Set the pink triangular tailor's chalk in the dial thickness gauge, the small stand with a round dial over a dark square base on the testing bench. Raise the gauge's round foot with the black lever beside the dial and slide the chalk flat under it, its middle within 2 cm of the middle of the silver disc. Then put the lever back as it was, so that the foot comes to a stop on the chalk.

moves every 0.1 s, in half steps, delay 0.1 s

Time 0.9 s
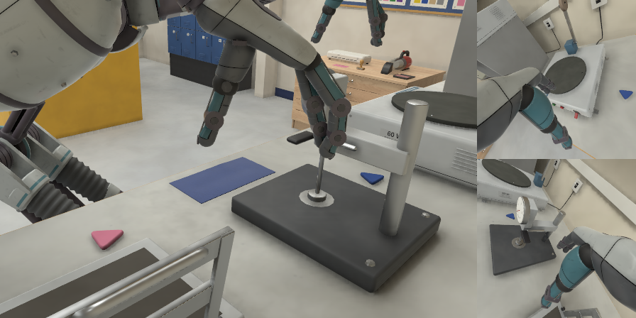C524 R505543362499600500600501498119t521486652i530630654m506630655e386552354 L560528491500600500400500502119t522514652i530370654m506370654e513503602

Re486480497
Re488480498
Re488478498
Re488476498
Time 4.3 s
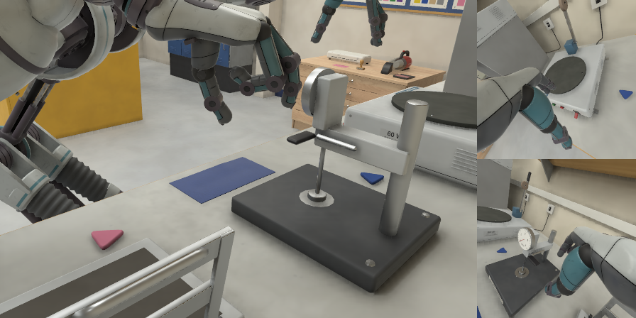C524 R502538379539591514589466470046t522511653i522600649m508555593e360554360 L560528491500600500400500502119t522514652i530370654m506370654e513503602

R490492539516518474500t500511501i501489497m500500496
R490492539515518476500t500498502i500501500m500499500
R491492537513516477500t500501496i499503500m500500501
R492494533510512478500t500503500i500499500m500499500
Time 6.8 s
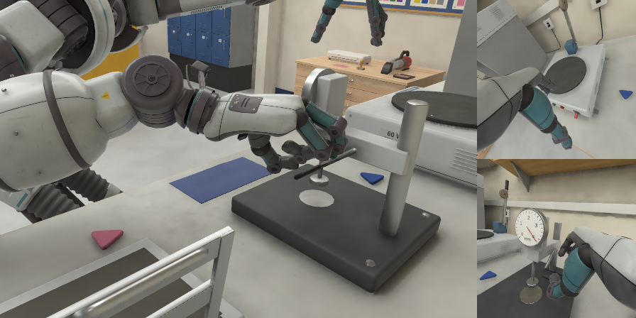C524 R525562384565574516570450449030t524523635i524594636m508554593e363565363 L560528491500600500400500502119t522514652i530370654m506370654e513503602

R497496501
R494480506497496501500
R484464514492492504500
R467458522487488506500
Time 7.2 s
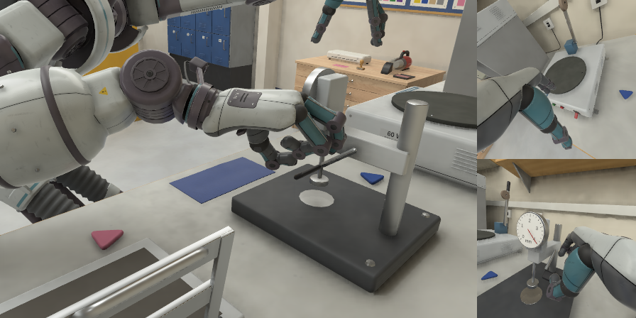C524 R524559385564575516571450451031t524523635i524594636m508554593e363565362 L560528491500600500400500502119t522514652i530370654m506370654e513503602

R447462528485486507500
R428474523480482510500
R416490514477478511500e425484524
R413506505474476512500
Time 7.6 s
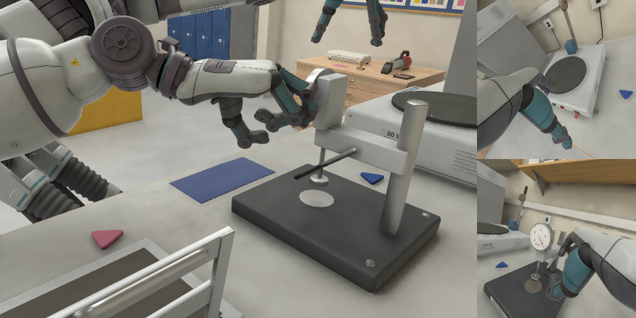C524 R512553390558581513579449467031t524523635i524594636m508554593e356561364 L560528491500600500400500502119t522514652i530370654m506370654e513503602

R415516495474476514500
R416522486474474514500
R416524485474474514500
R416526485474474514500
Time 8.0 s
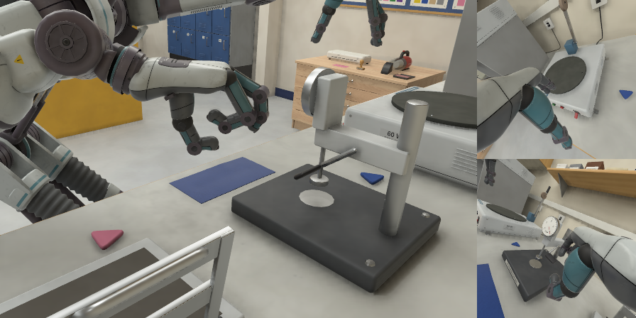C524 R494556389549587506587452491031t524523635i524594636m508554593e339558371 L560528491500600500400500502119t522514652i530370654m506370654e513503602

R416526485476476515500
R416528485476476515500
R416528485474474514500e439494546
R416528485474474514500
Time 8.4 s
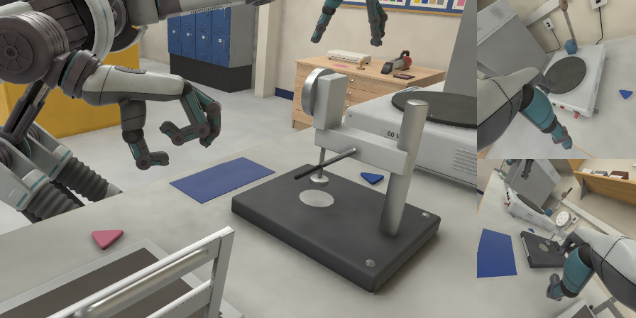C524 R476562385540591496591461515031t524523635i524594636m508554593e324557381 L560528491500600500400500502119t522514652i530370654m506370654e513503602

R416526485474474514500
R418528485476476515500
R420530486475476516500
R424534485473476516500
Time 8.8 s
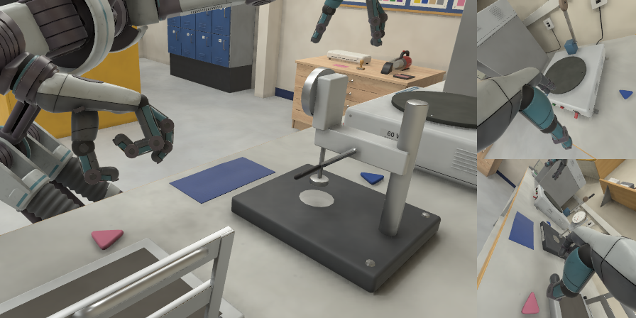C524 R458567382534593485589474538031t524523635i524594636m508554593e313558391 L560528491500600500400500502119t522514652i530370654m506370654e513503602

R435540487474476514500
R457554489476476515500e480490520
R480562491478478513500e492484504
R496546494486486510500e499488496
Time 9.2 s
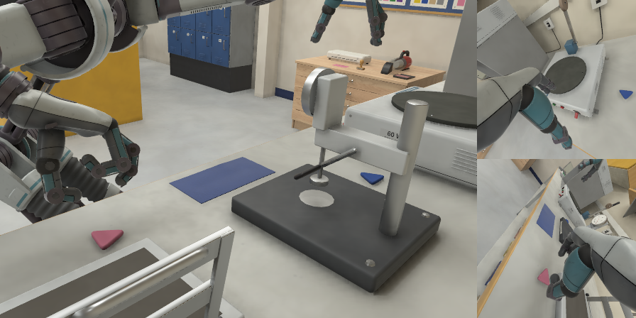C524 R446577379529592473582491557031t524523635i524594636m508554593e306559399 L559528491500600500400500502119t522514652i530370654m506370654e513503603

R499522496
hold
R498502499499500502500
R500500500
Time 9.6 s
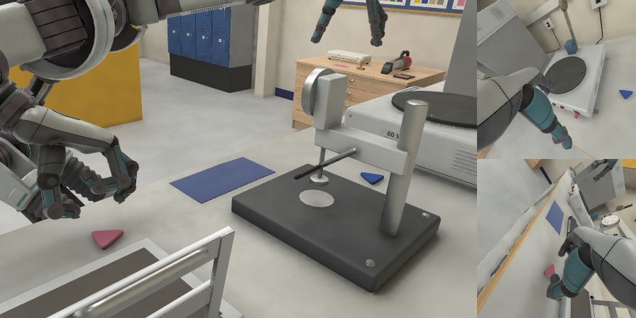C524 R446581378528591470579496561031t524523635i524594636m508554593e306557399 L560528491500600500400500502119t522514652i530370654m506370654e513503602

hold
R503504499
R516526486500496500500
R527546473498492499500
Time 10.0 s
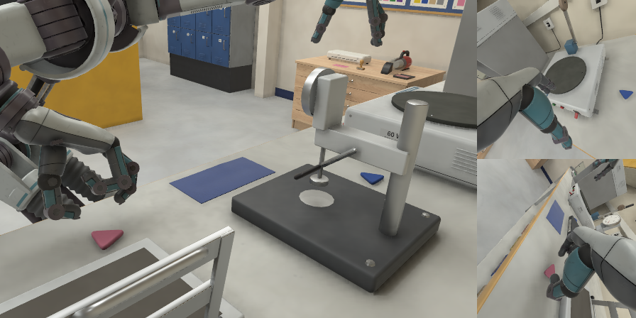C524 R446582378527591470579496561031t524523635i524594636m508554593e306557399 L560528491500600500400500502119t522514652i530370654m506370654e513503602

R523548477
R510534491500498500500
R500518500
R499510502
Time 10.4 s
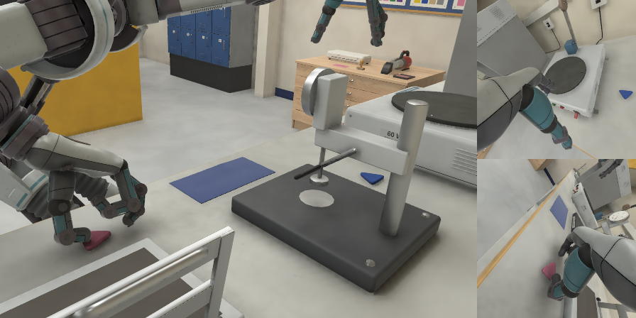C524 R450589375528591470577497564029t521524633i524594636m508554593e309559396 L559528491500600500400500502119t522514652i530370654m506370654e513503602

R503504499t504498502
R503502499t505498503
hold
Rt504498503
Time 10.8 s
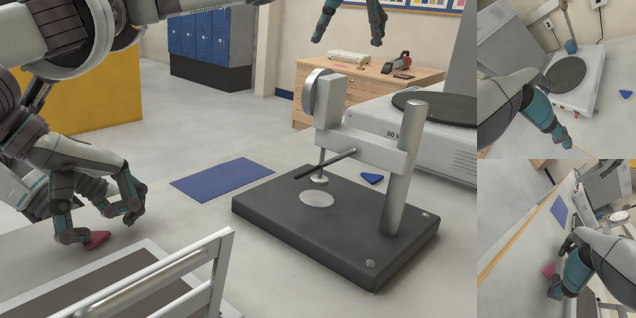C524 R450589374528591470577497564030t523524634i524594636m508554593e310559395 L560528491500600500400500502119t522514652i530370654m506370654e513503602

hold
hold
R496484501
R486468503503504499500
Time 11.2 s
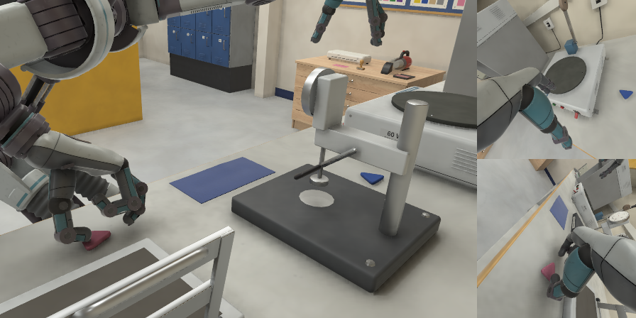C524 R450588375528591470577497564030t523523635i524594636m508554593e310559395 L560528491500600500400500502119t522514652i530370654m506370654e513503602

R473466509501510498500t501500500
R462478516501514498500t498501499
R469488514503512499500
R485494507
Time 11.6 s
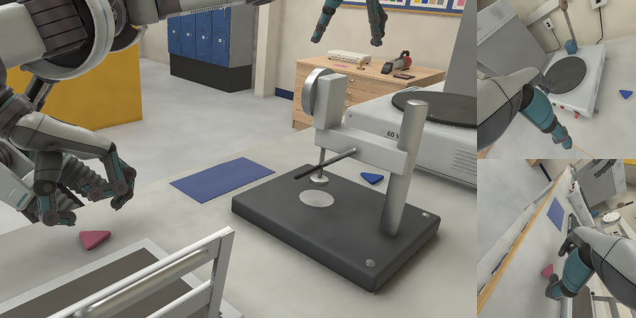C524 R444583377526591469581496558031t525522636i524594636m508554593e306558400 L560528491500600500400500502119t522514652i530370654m506370654e513503602

R496500501500502500500t499500499
hold
R500500500
hold
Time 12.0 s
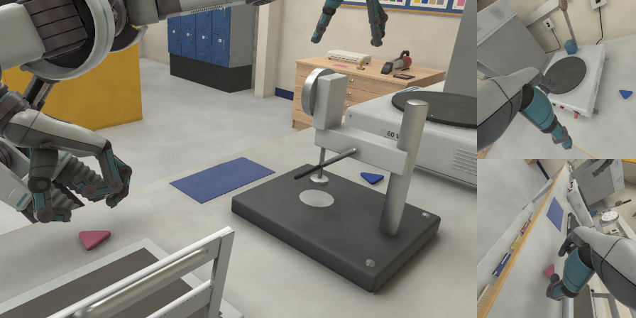C524 R443582377526591469582496557031t524523635i524594636m508554593e304559403 L560528491500600500400500502119t522514652i530370654m506370654e513503602

R501502498
R509520486
R515538476499498502500
R512542479
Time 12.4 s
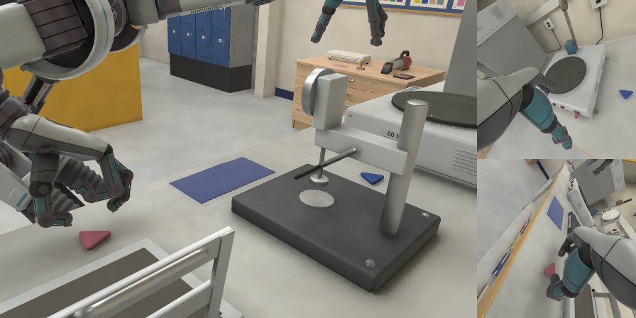C524 R444585376526591469582496557031t524523635i524594636m508554593e304559402 L560528491500600500400500502119t522514652i530370654m506370654e513503602

R505532491
R499518502
R497506501
R500504500
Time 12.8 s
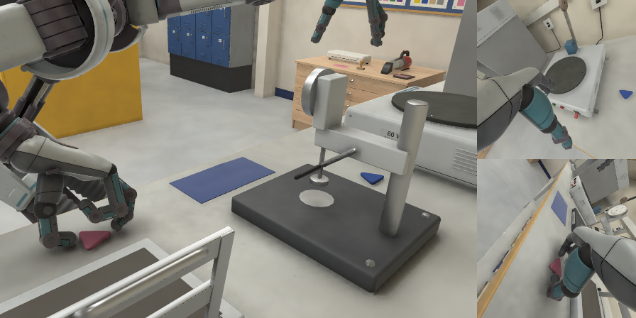C524 R445591374526591469582497557031t523523634i524594636m508554593e306561401 L560528491500600500400500502119t522514652i530370654m506370654e513503602

hold
R500502500t501500501
R500502500
hold
Rt501499501
Rt501501499i500498499
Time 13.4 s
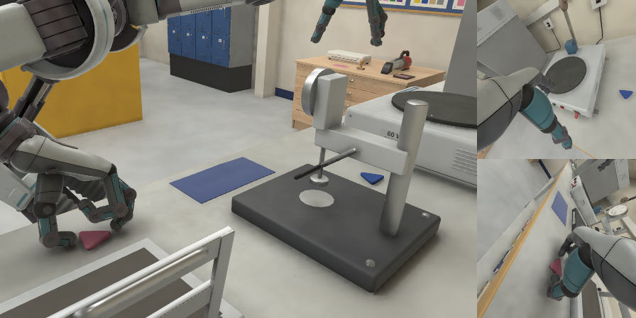C524 R445591374525591468582497557030t523523635i524594636m508554593e305561401 L560528491500600500400500502119t522514652i530370654m506370654e513503602

Rt501504499i501495499
hold
hold
Rt500502500i500495500
Rt500504500i500495500
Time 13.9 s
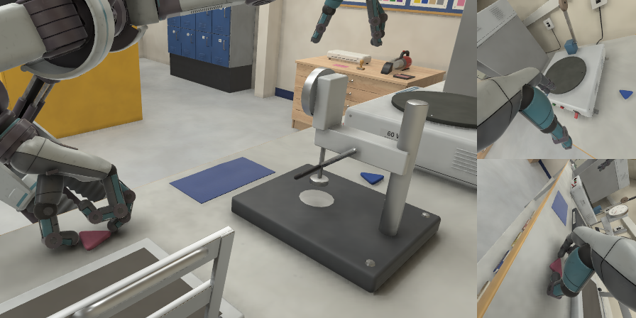C524 R445591374525591469582497557024t524527633i525589635m508554593e305561401 L560528491500600500400500502119t522514652i530370654m506370654e513503602

Ri500495500
Rt500502500i500498500
Rt501501499i501497499m500500499
R500502500t501504498i501494497m500500496
R500504500t501506498i501492497
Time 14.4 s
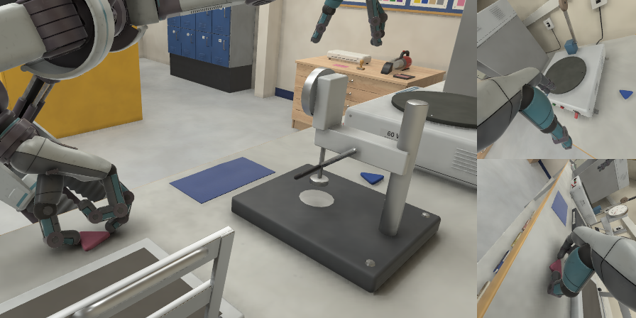C524 R445591374526591469582497557021t524529634i525586636m508555593e305561401 L560528491500600500400500502119t522514652i530370654m506370654e513503602

Rm500500496
Rm500500496
Rm500500496
Rm500500496
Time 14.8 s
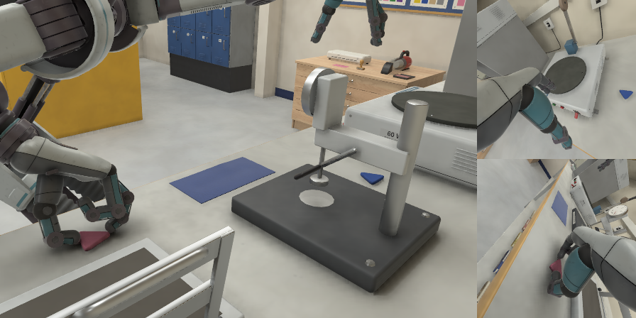C524 R445591374526591469582497557021t524529633i525586636m508555587e305561402 L560528491500600500400500502119t522514652i530370654m506370654e513503602

hold
Rm500500496
hold
Rm500500496
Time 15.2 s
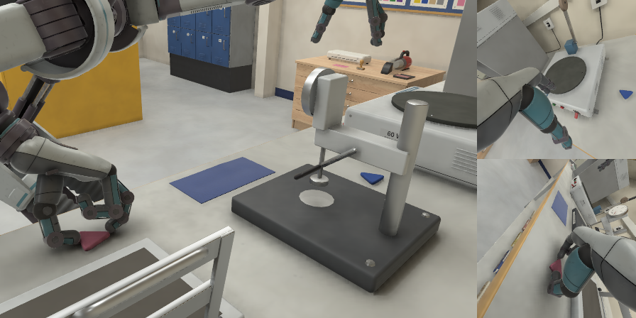C524 R445591374526591469582497557021t524529633i525586636m508555582e305561402 L560528491500600500400500502119t522514652i530370654m506370654e513503602

R500498500
R500484500m500501498
R502468501t500504498i501493497
R504452501t500502499i501496498
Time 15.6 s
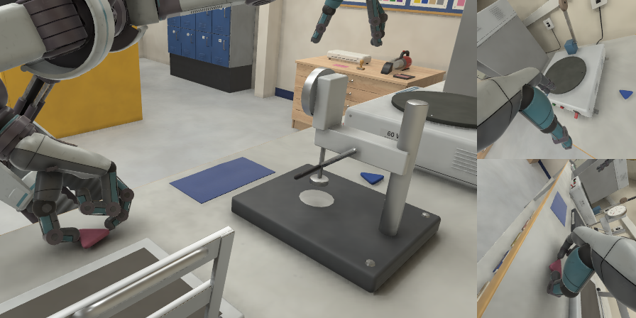C524 R445589374526591469582497557021t525529634i525585636m508555579e305561401 L560528491500600500400500502119t522514652i530370654m506370654e513503602

R509446505m500500501
R529450515500502500500m500500502
R554460526t499501499
R576476536500504500500
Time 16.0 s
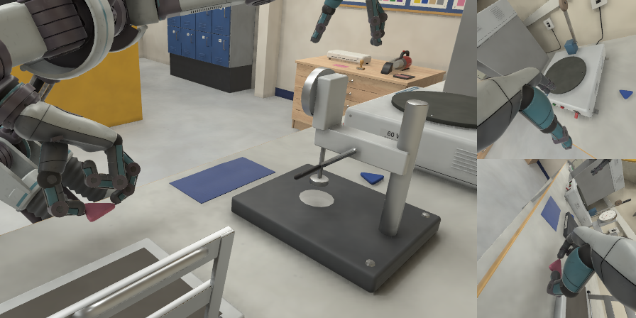C524 R449578376525591468582497557021t525529634i526586635m508555580e308557396 L559528491500600500400500502119t522514652i530370654m506370654e513503602

R586490544
R589498547501502498500t499502499e573472427
R591498548499502497500t499503499
R595500549499502497500t500504498i501495498m500500499
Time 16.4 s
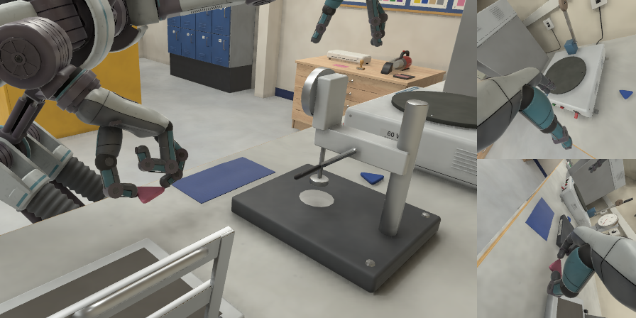C524 R467576385524592468584497555021t524529634i526585635m508556581e322552381 L560528491500600500400500502119t522514652i530370654m506370654e513503602

R599500551501504498500i501494498
R601500551t500505498i501493498m500500498
R601500551499502497500i501492497
R601502551499502497500e627458444
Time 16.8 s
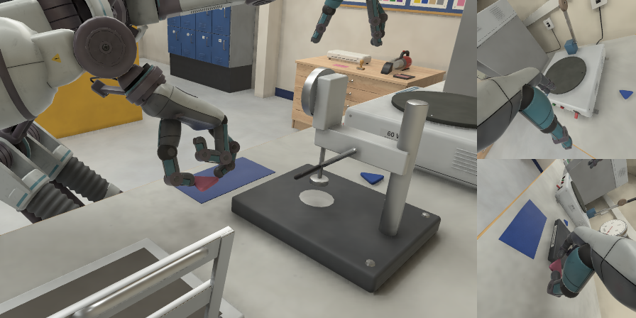C524 R485576394523592468585497553021t524529634i526586635m508556580e345546365 L560528491500600500400500502119t522514652i530370654m506370654e513503602

R600500553e632452452
R601500551501502498500
R601500551501504498500
R599500549499504497500
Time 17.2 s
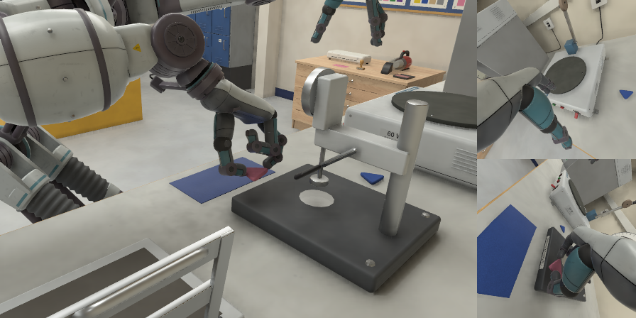C524 R509577406523592467586497551021t524529634i526586635m508556579e372537354 L560528491500600500400500502119t522514652i530370654m506370654e513503602

R596502547499502497500
R582512532499502497500
R565520515501502498500
R539518504501502498500
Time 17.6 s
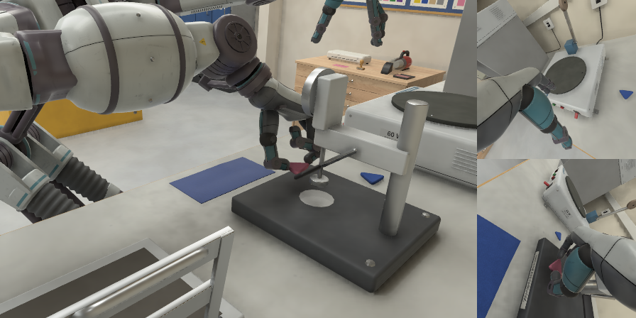C524 R527578414522591466587497549021t524529634i526586635m508556579e399527351 L560528491500600500400500502119t522514652i530370654m506370654e513503602

R517510500
hold
R500500500t499503498i500494498
Rt499501499i500496499
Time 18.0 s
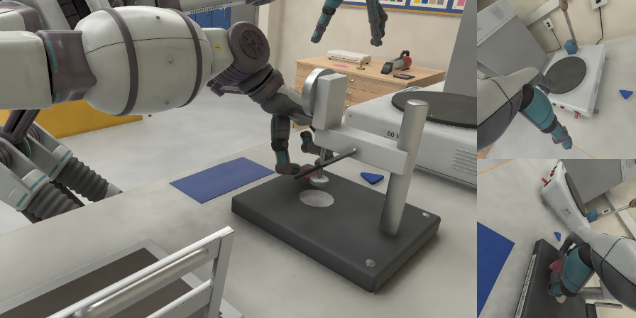C524 R531580414523591466587496548021t524529634i526586635m508556579e405525351 L560528491500600500400500502119t522514652i530370654m506370654e513503603

Rm500500501
R501502496m500500502
R505510487
R506518477
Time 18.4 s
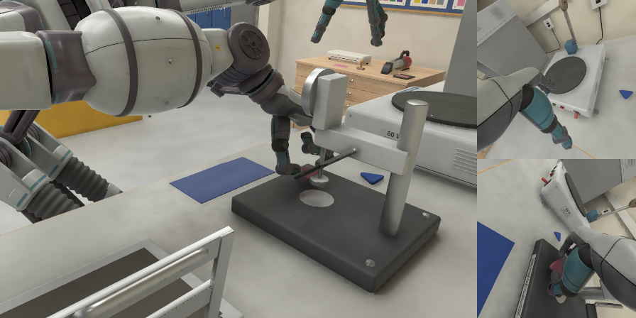C524 R531580414523591466587496548021t524529634i525586636m508556580e404525351 L560528491500600500400500502119t522514652i530370654m506370654e513503602

R506516472
R502510471
R500502481
hold
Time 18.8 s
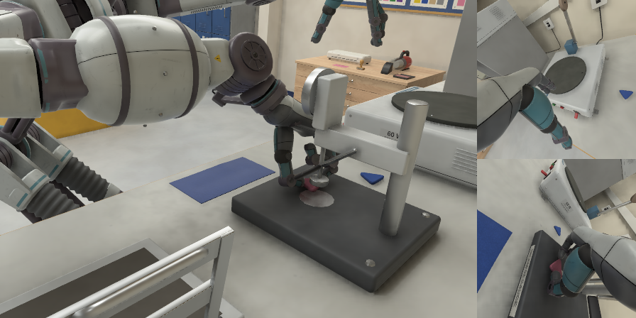C524 R532583408523591466588496548021t524529634i525586636m508556581e402526351 L560528491500600500400500502119t522514652i530370654m506370654e513503602

hold
hold
Ri501497499m500500501
R500498500t500501500i500499500
R500496500t500499500i500501500m500500499
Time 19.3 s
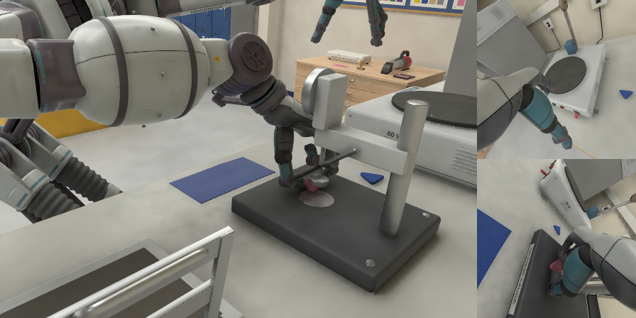C524 R532583408523591466587496548021t524529633i525586636m508556581e402527351 L560528491500600500400500502119t522514652i530370654m506370654e513503602

R499496502m500500499
R493494508496500501500t500498500i500502500
R482490515492500499500t500496500i499505500m500499505
R469490516488500498500t500493504i499508502m500500507
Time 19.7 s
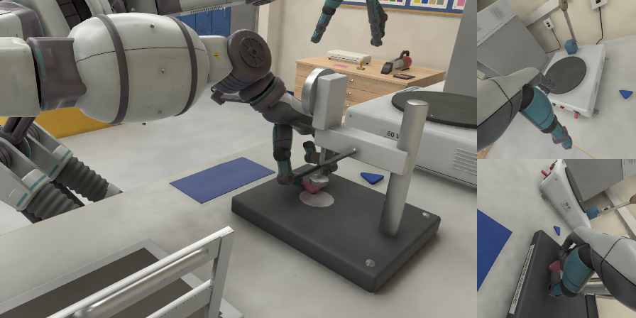C524 R531582409523591464587497548023t524527634i525587636m508556580e402527351 L560528491500600500400500502119t522514652i530370654m506370654e513503602

R459492513486500497500t498491510i498509507m500500507
R461494503487500500500t497492512i498506509m500500507
R469496493489500500500t496496508m500499506
R482500481494500500500t498499503i499503505
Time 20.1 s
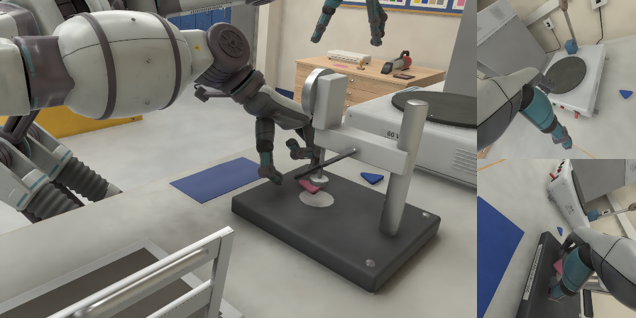C524 R523580410524587456587500549038t522517644i523597644m508555590e398528351 L560528491500600500400500502119t522514652i530370654m506370654e513503602

R494502470
R500500466t500499500
R500500466t502499500e477500498
R500502466
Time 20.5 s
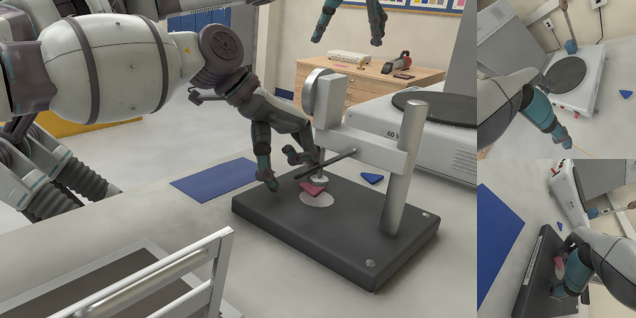C524 R522580404525586455587501549040t520517646i522600647m508554593e393530351 L560528491500600500400500502119t522514652i530370654m506370654e513503602

R501502468t501500500
R501498479
hold
hold
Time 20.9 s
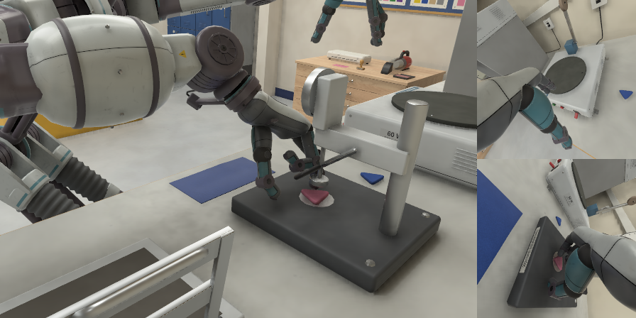C524 R522580399524586455587501549040t522517646i522600647m508554593e389531351 L560528491500600500400500502119t522514652i530370654m506370654e513503602

hold
R499496508
R498490516
R496480528505504498500
R492472535513508494500
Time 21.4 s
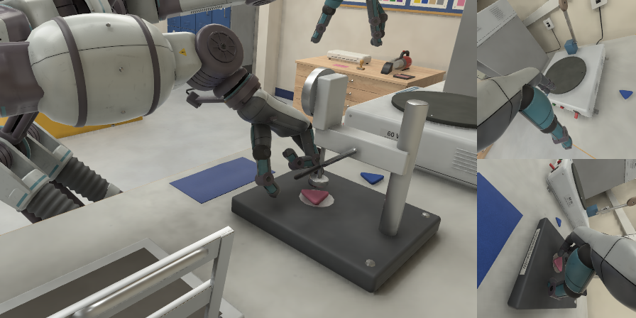C524 R522579400524586455587501549040t522517646i522600647m508554593e390530351 L560528491500600500400500502119t522514652i530370654m506370654e513503602

R482474538521514489500
R475480534526518486500
R468484523529520485500
R464486510531520484500
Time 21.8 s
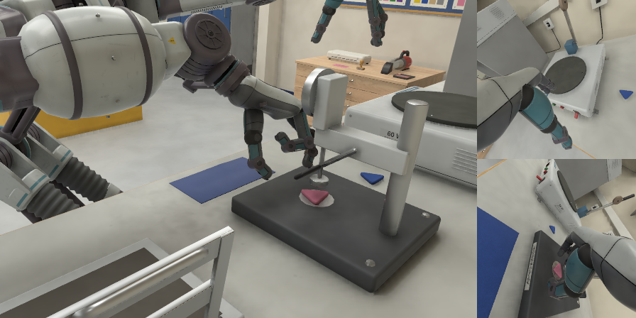C524 R518574408527589464591489539040t522517646i522600647m508554593e386532351 L560528491500600500400500502119t522514652i530370654m506370654e513503602

R460488498531520484500
R457486491529520485500
R457486484529520485500
R459488479531520486500
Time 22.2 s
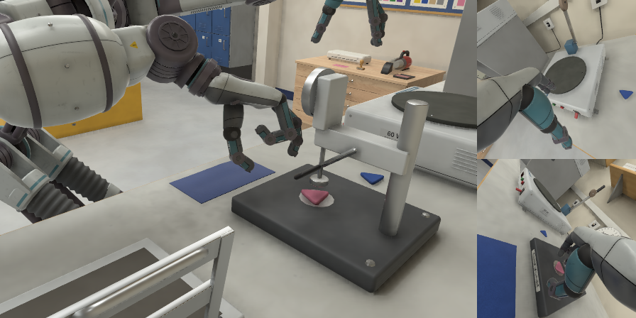C524 R511571410533592480593471521040t522517646i522600647m508554593e371539354 L560528491500600500400500502119t522514652i530370654m506370654e513503602

R464488470531520486500
R471488464530520483500e418544538
R476488460530520483500
R482488455529520485500
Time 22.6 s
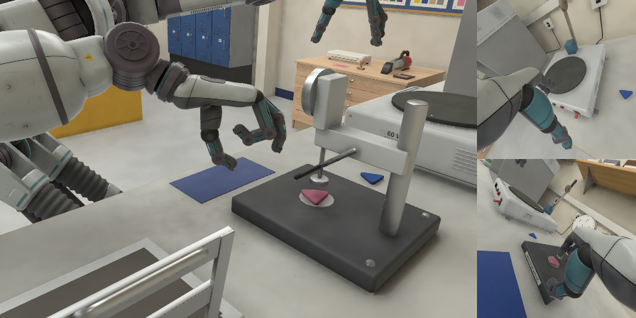C524 R503568404542591494591458499040t522517646i522600647m508554593e353550362 L560528491500600500400500502119t522514652i530370654m506370654e513503602

R492488446529520485500
R502490441529520485500
R513496441531520484500
R526502441530520483500
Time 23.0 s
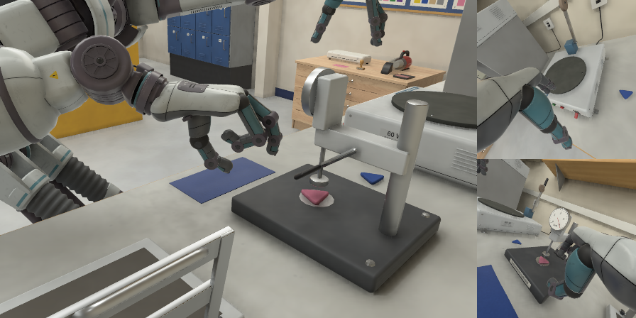C524 R502565394552585506584451476040t522517646i522600647m508554593e343559369 L560528491500600500400500502119t522514652i530370654m506370654e513503602

R545510446527520484500e526546505
R563516455524518487500
R572516471519514490500
R573512486511508493500
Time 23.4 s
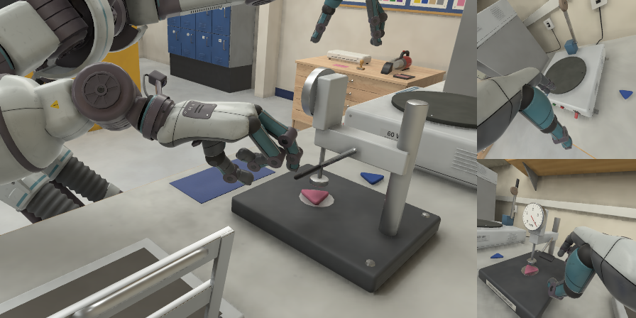C524 R511567383562577515574450455040t522517646i522600647m508554593e347568370 L559528491500600500400500502119t522514652i530370654m506370654e513503602

R564506500503504497500
R554500505
R533482503e539484480
R515464501e521478484
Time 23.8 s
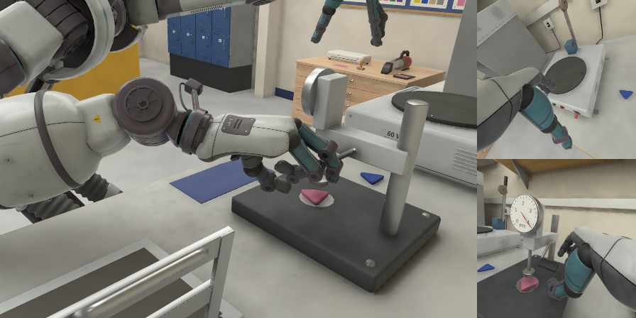C524 R524568382565574517570450450040t522517646i522600647m508554593e361571366 L560528491500600500400500502119t522514652i530370654m506370654e513503602

R499454504e508484490
R493452508e505486493
R490452509
R494456506t500507498
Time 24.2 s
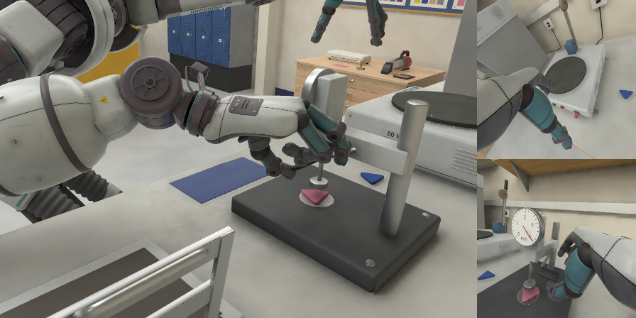C524 R525561383565574517570450450046t522511647i522600647m508554593e363568364 L559528491500600500400500502119t522514652i530370654m506370654e513503602

R496464505t500509498
R499470502500500500500t499510498
R499484502t500503499
Rt500499500
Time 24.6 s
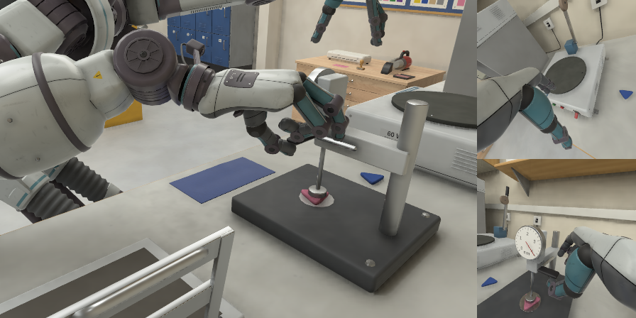C524 R524553384565574516570450450039t522518646i522600647m508554593e364566363 L560528491500600500400500502119t522514652i530370654m506370654e513503602

R497494501
hold
R495496502
R473496509
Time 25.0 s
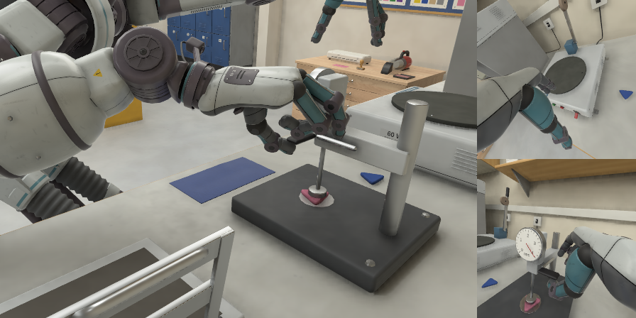C524 R524552385565574516570449450041t521516646i522600647m508554593e364566363 L560528491500600500400500502119t522514652i530370654m506370654e513503602

R445492516
R426482511e441520528
R421472501e436516530
R421466490e437512533
